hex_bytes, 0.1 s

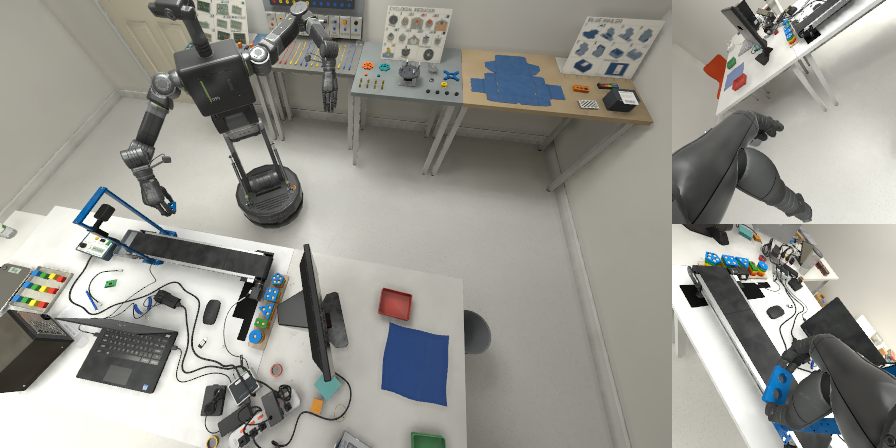R -735 900 577, 0 100 1, 30 0 -96, 47, tips 15 16 124, 24 78 125, 7 79 125, -10 43 56, -22 42 51. L -74 862 1167, 0 100 -1, 4 0 100, 96, tips 15 12 123, 21 -106 124, 4 -106 125, -13 -107 122, -28 -104 102. Base. Camera 1163, -3 88 47, 100 3 0

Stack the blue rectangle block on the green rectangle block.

7F9800802800800800A868008008008008008008008008008008008008008008008067FD7FD80080080000080080080080080080080080080080080080080080080096B81789B
